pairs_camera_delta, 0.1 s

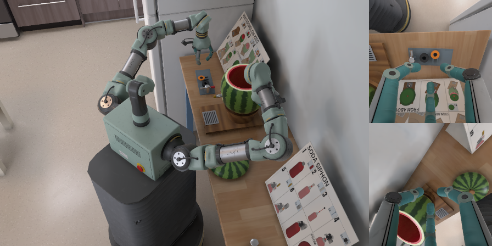R 341 -68 1589, 32 47 82, -89 45 8, 33, tips 0 -25 146, 21 12 146, -21 12 146. L 89 -338 2012, 2 65 76, -62 -59 52, 46, tips 0 31 146, 27 -16 147, -27 -16 146. Base. Camera 2286, -3 -65 -76

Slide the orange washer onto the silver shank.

R: position x=+1 y=+0 z=+0 grip=-1 thumb thumb_x=+0 thumb_y=+0 thumb_z=+0 index index_x=+0 index_y=+0 index_z=+0 middle middle_x=+0 middle_y=+0 middle_z=+0 | L: position x=+20 y=+22 z=+57 rotation rx=+0.6 ry=+4.4 rz=+5.0 grip=-1 thumb thumb_x=+0 thumb_y=+0 thumb_z=+0 index index_x=+0 index_y=+0 index_z=+0 middle middle_x=+0 middle_y=+0 middle_z=+0 | base forward=+0 left=+0 turn_left=+0.0
